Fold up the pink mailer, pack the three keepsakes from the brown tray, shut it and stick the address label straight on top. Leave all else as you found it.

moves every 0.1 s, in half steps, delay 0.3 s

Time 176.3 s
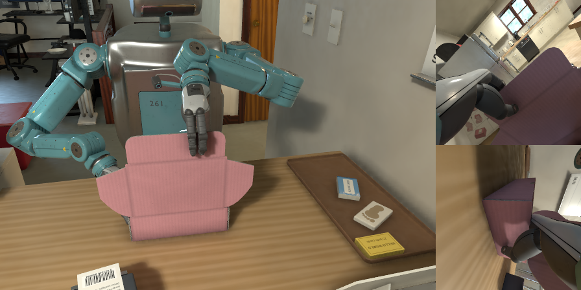C528 R446640414511571430599498515004t514540622i519558623m504560624e356616478 L487584405507593464482537591010t515468624i521443625m504443625e542572473

L501518492465500492500t501488496i500506498m500503499
L501522490465500492500t501488496
L502524488467500492500t502487496i499507498e508526507
L502528488467500492500t502487496i499508498m500502500e506524506
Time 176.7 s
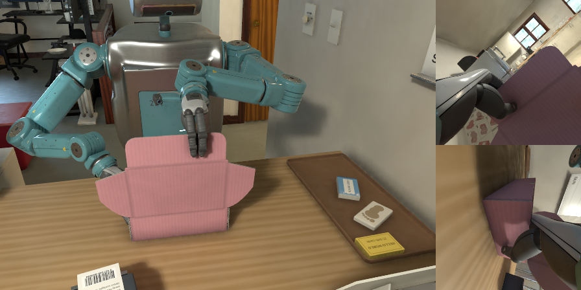C528 R446640414512570430599498515004t514540622i519558623m504560624e356616478 L487585404512580441484560578003t515464623i521446623m504446623e545577475

L503530486465500492500i499509497m500503499
L503530486465500492500t502488496m501504498
L505532487465500492500t502488495i500510496m501505497
L505534487465498492500t502487495i500511496m501506497
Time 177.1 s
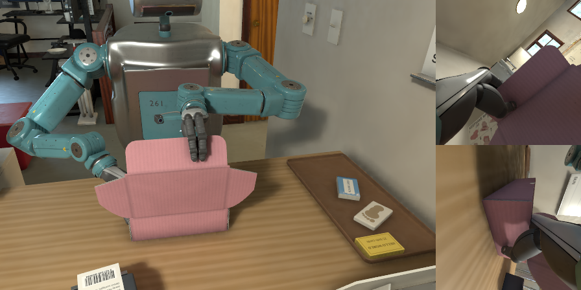C528 R446640414512570430599498515004t514540622i519558623m504560624e356616478 L487588402515562423487579560000t515461622i520446624m504446624e547582476

L503536484467498490500i500512495m500507497e489528502
Rt506526486i501485493 L503536484467500490500m500508496e485526501
L503534486469500493500t501487494i499514493e482528502
L501528492480500495500m500509495
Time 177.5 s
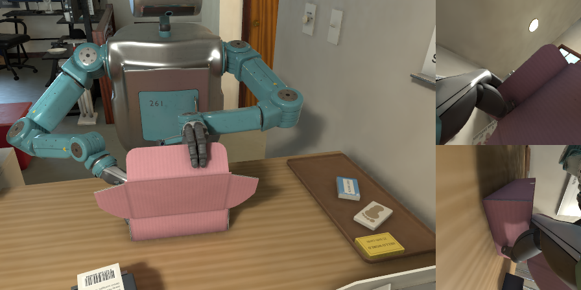C528 R446640414511570430599498515004t514540622i519558623m504560624e356616478 L488591399518538409491592537000t516459621i521446624m505445624e546589478

hold
R501516503502498501500 Lt501489495
hold
hold
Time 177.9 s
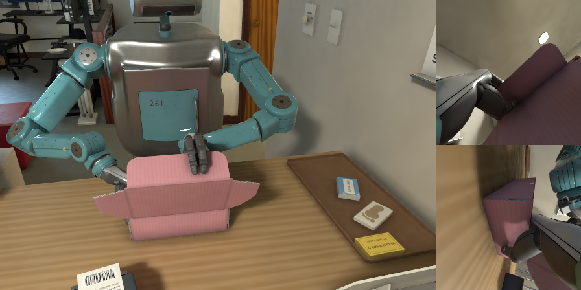C528 R446640414511570430599498515004t514540622i520558623m504560624e356616478 L489594397519519404496598519000t516458621i522446624m504445624e544594478

hold
Lt502488495m501509495
R501502498500500500500 L501512496
hold
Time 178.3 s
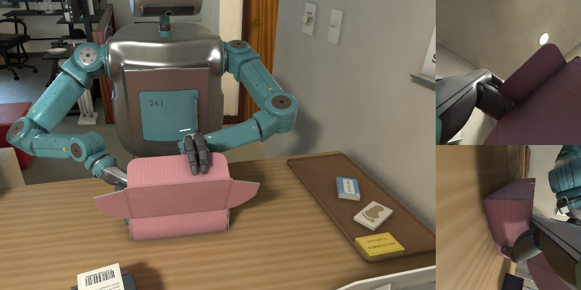C528 R446640414512570430599498515004t514540622i520558623m504559624e356616478 L488594397519519404496598519000t516458621i522446624m504445623e544594478

hold
Lt501488495
R501500498 Lm501510495
hold
hold
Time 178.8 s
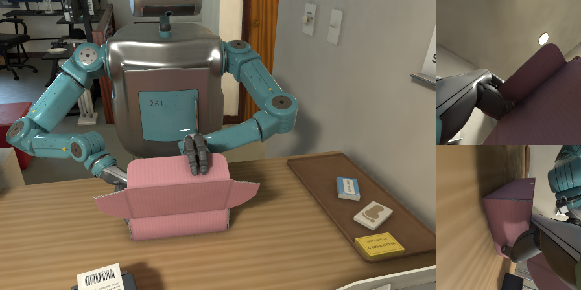C528 R446640414512570430599498515004t515540622i521558623m504560624e356616478 L489594397519519404496598519000t516459621i522446624m504445623e544594478

R500502500
Rt504525488i499486494 Lt501489495i498513494
R500506500t502512495i500493497m500496498 L499502504514500503500t501495498i499506498m499505498
R501514503t500499500i501500500m500500501 L497490514533498508500t500501500i499500500m499500500
R501514504502500501500i501501500m500501500 L495480520546498508500i500499500m500499500
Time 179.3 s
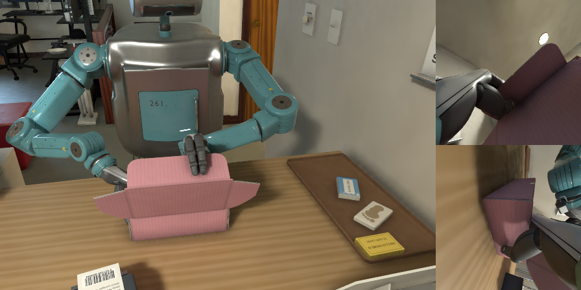C528 R446640414512570430599498515004t515540622i521558623m505560624e356616478 L489594397519520404496598519000t516459621i522446624m506446623e544594478

Rt501499500i500502500m500502500 L494476521550500509500t500501500i500498500m501498500e515464495
Rt501499499i500502500m500503499 L495474520548500509500t500502500i501499499m501499499e509458493
Rt501498500i500503501m500504500 L497470520546500508500t500504500i500497499m501497499e503460491
R500506500t501486501i500512502m500510501 L497468520543500509500t499513502i500489501m500490501e497462490
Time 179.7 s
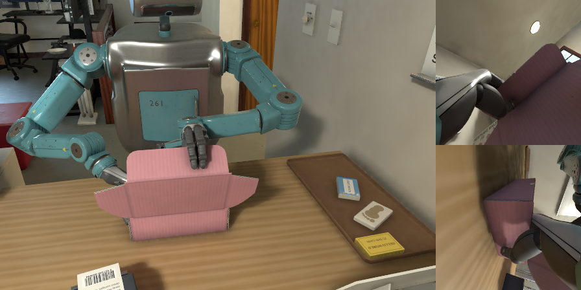C528 R446641414512571431599498515008t514538622i521560623m504561624e356616478 L488591400518542411491591541001t516460621i522444624m505443624e546591478

Rt501482502i500514502m500510501 L494470521542500508500t499522502i499483502m499484502e493464489
R496484518t500485502m500508501 L492460529536500506500t499526502i499480502m499482502e489462490
R488450545t500493501i500504500 L492444540526500505500t500522501i499480501m499481501e489458490
R480422557498500499500 L505446551518498504500t500518500i499481500m499480500e501464496
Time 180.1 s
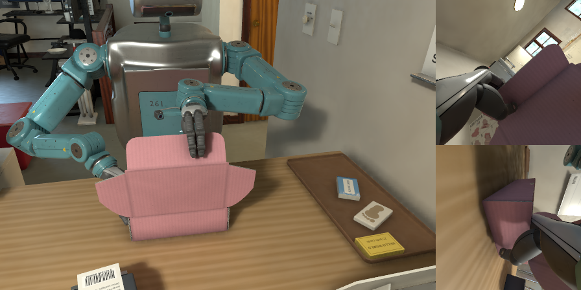C528 R446641414512572431599498515022t515530623i521567624m504568624e356616478 L487586406514570430486572568016t516468623i523437624m506437624e547583476

R470420555503500497500i500499500m500501500 L525470556511496504500t500513500i500484500m499483500e517480506
R453424543511500493500 L553500553508492503500
R435426532517502489500 L575526552508488503500i500496500
R423428526521502484500 L586542552508488503500
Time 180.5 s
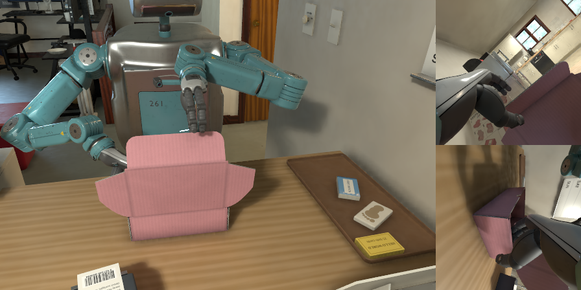C528 R443629424512571431599498515039t515520624i521574625m504573625e352613479 L487577415512582443483558580067t515495624i521412626m504413625e546575474

R418432522523502483500 L587546552508488503500e570526555
R438448514519502488500 L588546551507486505500e570522561
R471474504 L588546551507484505500e566520566
L592544546511480504500e559516568
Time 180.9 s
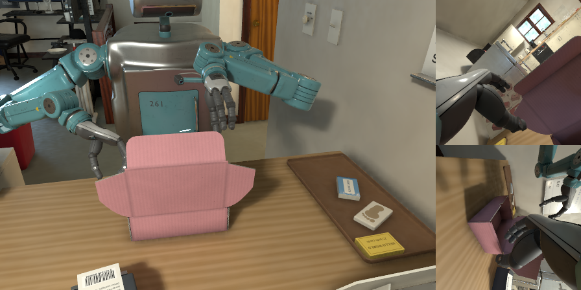C528 R429614431518578440598487513039t515520624i521574625m504574625e338600484 L503582427514584448476554581080t515501624i521406626m504406625e557578481

L595540538515474505500e551510565
L597536532516468508500e544504562
L598534529517464510500e537502558
L601532526519462511500e532498554
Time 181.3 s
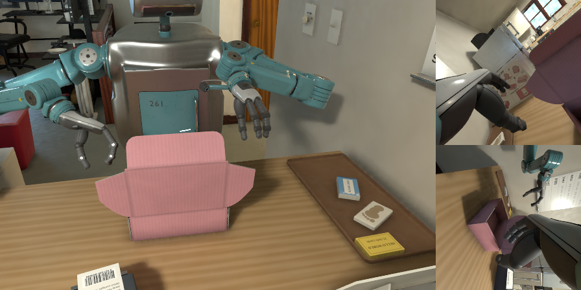C528 R423609432521581445598483512039t515520624i521574625m504574625e331591490 L522591437517588456464547580080t515501624i521406626m504406625e571582495

L602534524522460510500e529496551
L604532524522460510500e524492551
L604532524520460509500e519492547
L604532524520460509500e518492545
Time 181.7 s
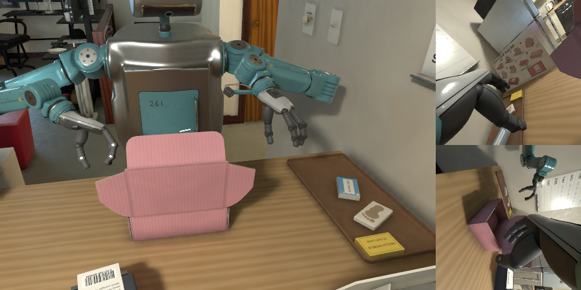C528 R423609432521581445598483511039t515520624i521574625m504574625e331591490 L543599444519594473440533573080t515501624i521406626m504406625e580583508

L602534524519460511500e514492539
L604532524519460511500
L604532524520460509500
L600536523520462509500
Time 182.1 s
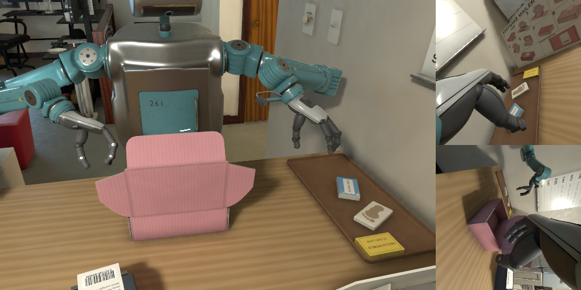C528 R423609432521581445598483511039t515520624i521574625m504574625e331591490 L565606450516598493419517556080t515501624i521406626m504406625e585581519

L594542523518464509500
L571560517513474507500
L537584509508486503500
L512572502
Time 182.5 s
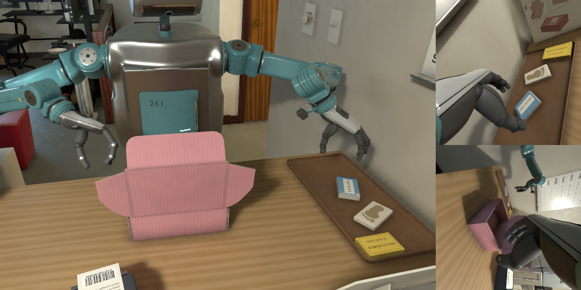C528 R423609432521581445598483511039t515520624i521574625m504574625e331591490 L587614456507599512405503532080t515501624i521406626m504406625e587580525

L502534501
L500508500498500499500
hold
hold
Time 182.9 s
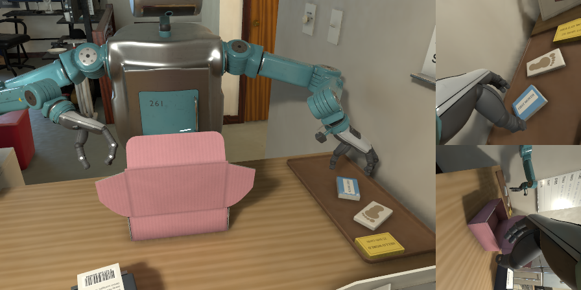C528 R423609432521581445598483511039t515520624i521574625m504574625e331591490 L594628458504598517403500522080t515501624i521406626m504406625e586583526

hold
R499500502
hold
R499500502
hold
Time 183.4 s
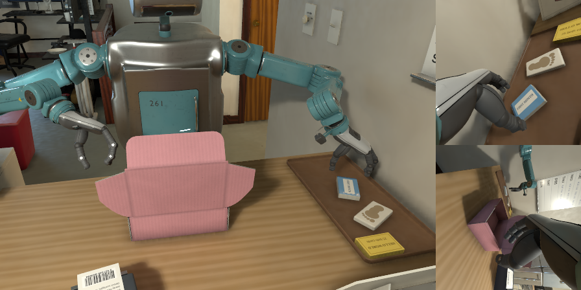C528 R423609432521581445598483511039t515520624i521574625m504574625e331591490 L594628458504599517402500522080t515501624i521406626m504406625e587584527

hold
L500504500
L505534498
L510564495502502501500e498512499
R500500500 L510568495
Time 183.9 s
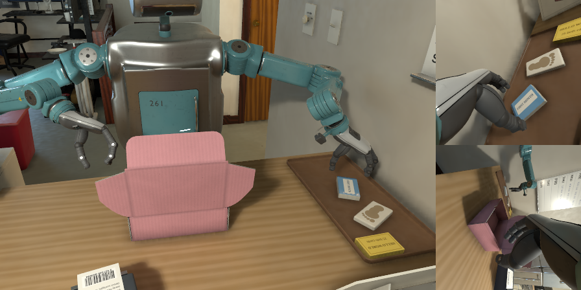C528 R423609433521581445598483511039t515520624i521574625m504574625e330591490 L594628458504599517403500522080t515501624i521406626m504406625e587584527

L505552498
L500528500
hold
L500502500
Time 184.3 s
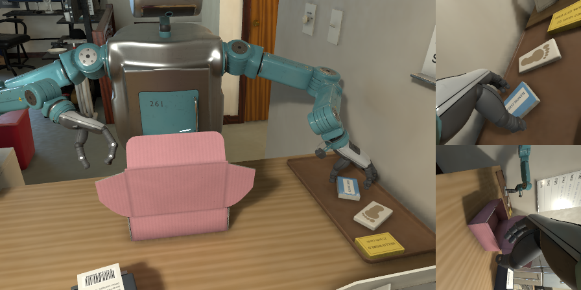C528 R423609432521581445598483511039t515520624i521574625m504574625e330591490 L596640457504598518403499523080t515501624i521406626m504406625e586586526

hold
Lt500496500i500501500m500503500
Lt500494500i500503500m500505500
Lt500494500i500503500m500505500
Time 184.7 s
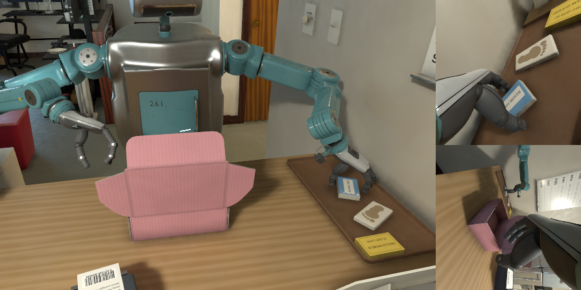C528 R423609433521581445598483511039t515520624i521574625m504574625e330591490 L596642457504598517403500523080t515501624i521406626m504406625e586587526

Lt500494500i500503500m500505500
Lt500494500i500503500m500505500
Lt500495500i500503500m500505500
Lt500495500i500503500m500505500
Lt500495500i500503500m500505500
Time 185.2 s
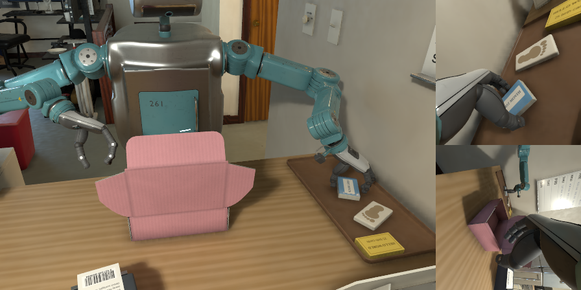C528 R423609433521581445598483511039t515520624i521574625m504574625e330591490 L596642457504598517403500523070t515495624i521409626m504411625e586587526

Lt500501500i500504500m500505500
Lt500501500m500505500
Li500504500m500499500
Li500504500m500499500
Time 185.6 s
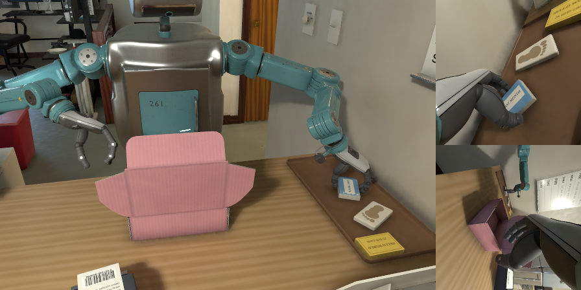C528 R423609433521581445598483511039t515520624i521574625m504574625e330591490 L596642457504598517403500523059t515489624i521412626m504417625e586587526

Li500504500
Li500504500
Li500505500
Lt500495500i500502500m500502500
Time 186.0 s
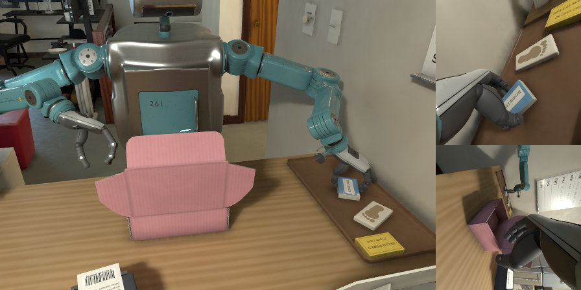C528 R423609433521581445598483511039t515520624i521574625m504574625e330591490 L596642457504598517403500523058t515491624i521417626m504418625e586587526

Lt501485499i500508499m500505499
Lt502474496i499514497m500508498
Lt502473495i499517497m500508498
Lt502472495i499518497m500510498
L500494500i500519497
L500466500
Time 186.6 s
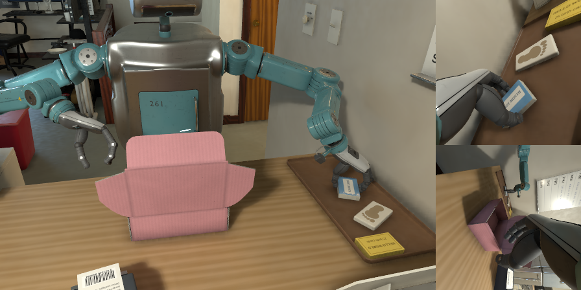C528 R423609433521581445598483511039t515520624i521574625m504574625e330591490 L596642457504598517403500523053t515488624i521420626m504420625e586587526

L500436500
L500422500
L500426500
L500452500
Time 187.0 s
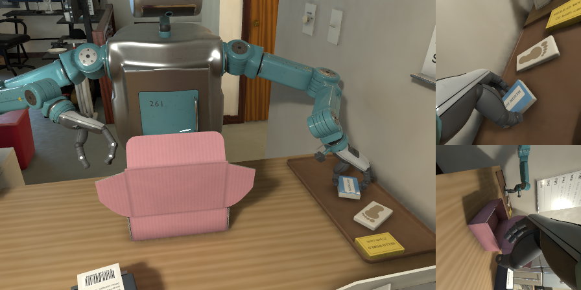C528 R423609433521581445598483511039t515520624i521574625m504574625e330591490 L596640457504598517403499523052t515488624i521421625m504420625e586586526

hold
hold
hold
L484470497500504500500
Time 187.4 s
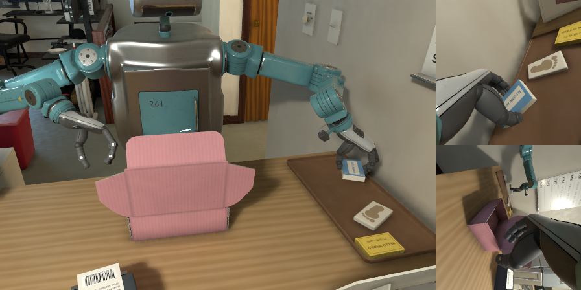C528 R423609433521581445598483511039t515520624i521574625m504574625e330591490 L596625457504598517403500523052t515488624i521421625m504420625e587583526

L465444492500512500500
L434452487500522500500
L408478484500528500500e492500474
L394492481500532500500e489506466
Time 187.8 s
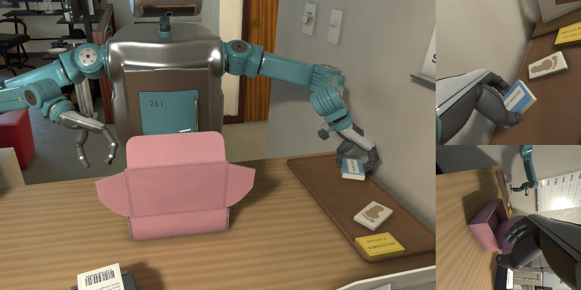C528 R423609433521581445598483511039t515520624i521574625m504574625e330591490 L595623457504598517403499524052t515488624i521421625m504420625e587582526

L392494481500534500500e485504459
L392494481500534500500e485496454
L394492481502532501500e482486449
L394492481501532503500e477484445
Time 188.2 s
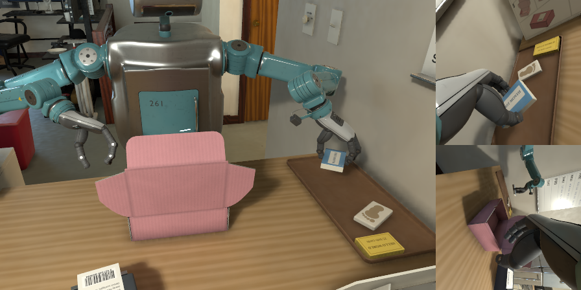C528 R423609433521581445598483511039t515520624i521574625m504574625e330591490 L577616454508598516409500542052t515488624i521421625m504420625e585582520

L392494481499534502500e473484444
L392494481499534502500e468484440
L394492481500534500500e465474439
L394494481502532501500e459460437
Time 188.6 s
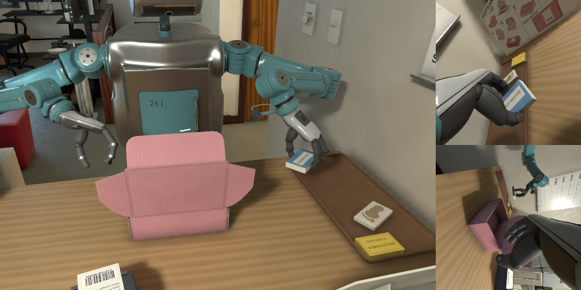C528 R423609433521581445598483511039t515520624i521574625m504574625e330591490 L554615450511598514423500563052t515488624i521421625m504420625e581580510

L394494481499530502500e456450440
L395496478499530502500e449446441
L394498475499528502500e440442442
L394500475501524503500e430442445
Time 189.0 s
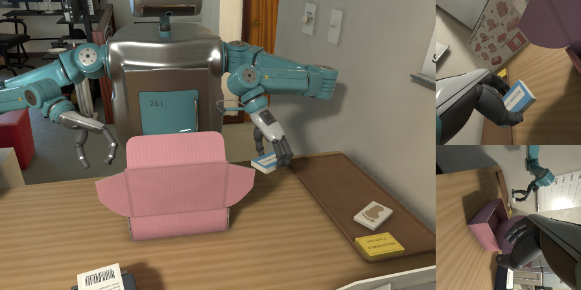C528 R423609433521581445598483511039t515520624i521574625m504574625e330591490 L532614446515598511441500580052t515488624i521421625m504420625e573574496

L397502474500522500500e425462448
L397504472500520500500e423490449
L396506469499518502500e419502454
L396506469499518502500e419504460
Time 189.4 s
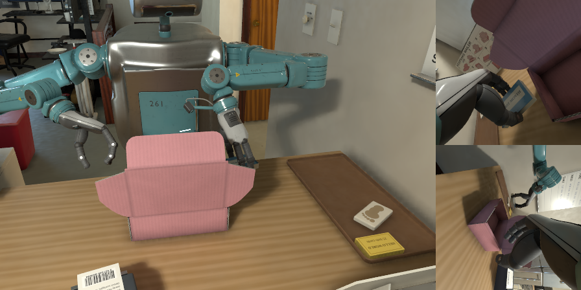C528 R423609433521581445598483511039t515520624i521574625m504574625e330591490 L509613441516598508458500591052t515488624i521421625m504420625e560562484

L397504472499520502500t501472495i499518497e418504467
R500500500 L397508472499520502500e415506472
L398508470499518502500
L411516475499516502500
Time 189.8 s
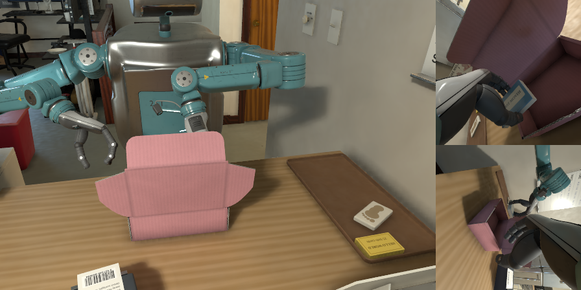C528 R423609432521581445598483511039t515520624i521574625m504574625e330590490 L487614434517598506471500596052t515488624i521421625m504420625e543561474

L428528481497514501500
L456548486497510501500
L480566495
L496576499
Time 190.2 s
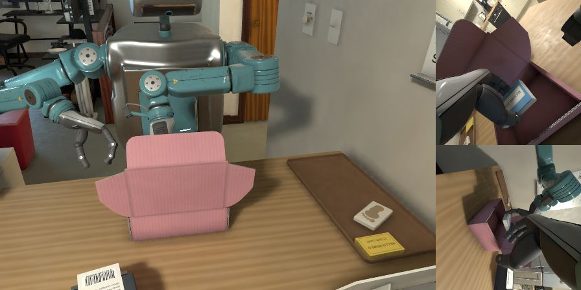C528 R423609433521581445598483511039t515520624i521574625m504574625e331591490 L466617428517598504484499599052t515488624i521421625m504420625e525563469

L500574500
L500562500500500500500
L500546500
L500534500
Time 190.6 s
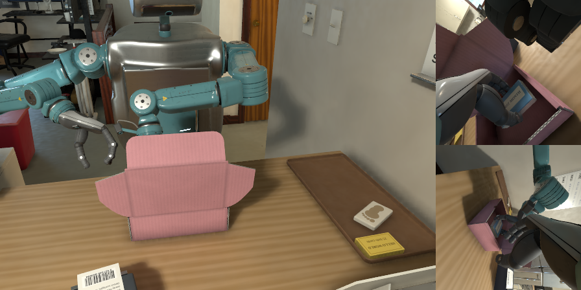C528 R423609432521581445598483511039t515520624i521574625m504574625e331591490 L460629427517599502488500599052t515488624i521421625m504420625e519571468

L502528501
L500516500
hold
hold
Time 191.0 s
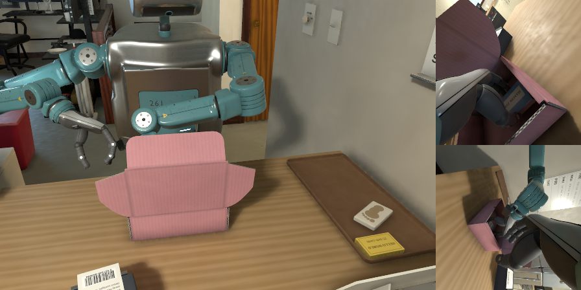C528 R423609432521581445598483511039t515520624i521574625m504574625e330591490 L460640427517598503488500599052t515488624i521421625m504420625e518577468

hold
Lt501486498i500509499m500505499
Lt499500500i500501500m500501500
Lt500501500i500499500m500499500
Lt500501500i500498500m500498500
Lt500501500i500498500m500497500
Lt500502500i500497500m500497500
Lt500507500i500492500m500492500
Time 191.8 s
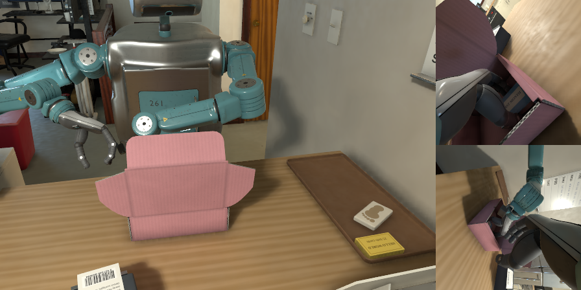C528 R423609432521581445598483511039t515520624i521574625m504574625e330591490 L460642427517599502488500599056t514490624i521420625m504419625e518579468

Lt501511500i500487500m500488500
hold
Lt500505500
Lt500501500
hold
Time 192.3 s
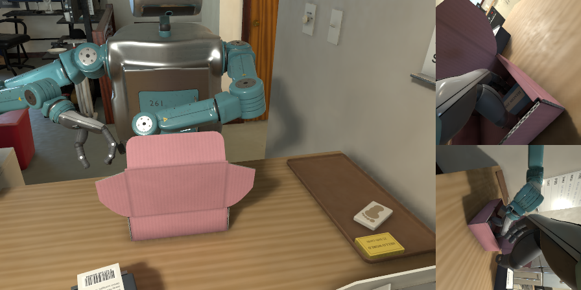C528 R423609432521581445598483511039t515520624i521574625m504574625e330591490 L460642427517599502488500599070t515497624i521411626m504411625e518579468

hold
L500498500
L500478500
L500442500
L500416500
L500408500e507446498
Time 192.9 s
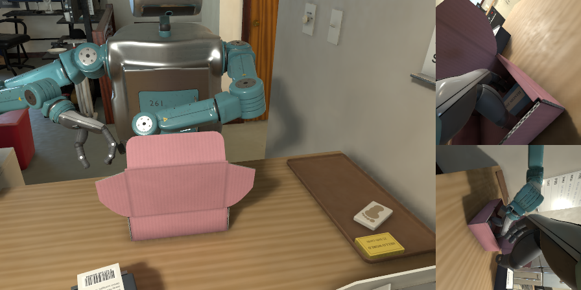C528 R423609432521581445598483511039t515520624i521574625m504574625e330591490 L460642427517599502488500599081t515501624i521405625m504405625e518579468

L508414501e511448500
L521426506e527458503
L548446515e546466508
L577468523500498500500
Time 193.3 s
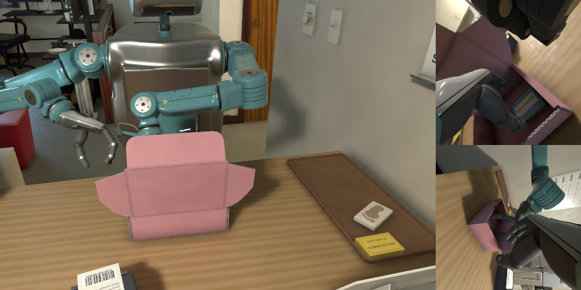C528 R423609432521581445598483511039t515520624i521574625m504574625e330591490 L460627426517599502488500599081t515501624i521405625m504405625e520570468

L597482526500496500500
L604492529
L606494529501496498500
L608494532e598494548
